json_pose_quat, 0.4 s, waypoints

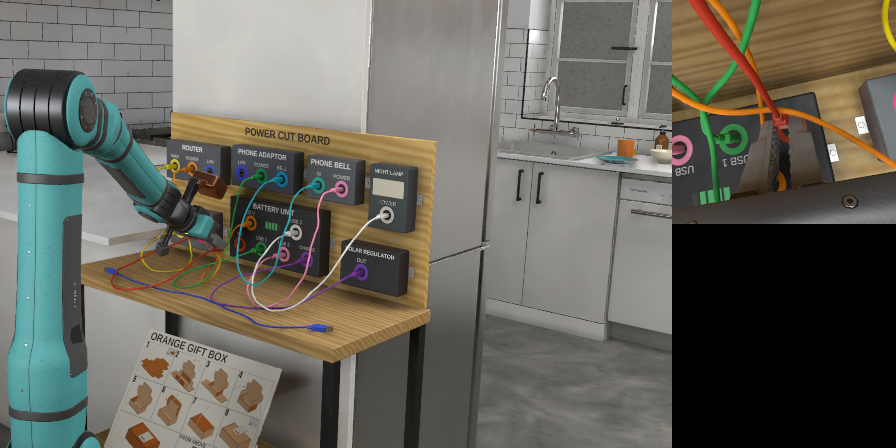R 662 368 77, 81 12 -57, -15 99 0, 10. Camera -525 -1259 545, 68 70 -20, 72 -69 4
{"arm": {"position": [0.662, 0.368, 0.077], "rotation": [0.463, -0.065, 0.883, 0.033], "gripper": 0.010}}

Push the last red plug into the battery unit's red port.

{"arm": {"position": [0.682, 0.371, 0.077], "gripper": 0.000}}
